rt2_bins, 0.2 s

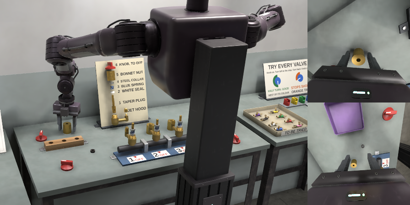R 365 -256 156, 0 0 -100, -100 10 0, 54. L 538 310 22, 0 0 -100, -52 -86 0, 54. Base. Camera -1121 741 896, 82 -42 -40, -43 -90 6

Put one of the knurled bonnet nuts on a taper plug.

0 128 128 128 128 128 128 130 128 128 128 128 128 128 181 128 128 128
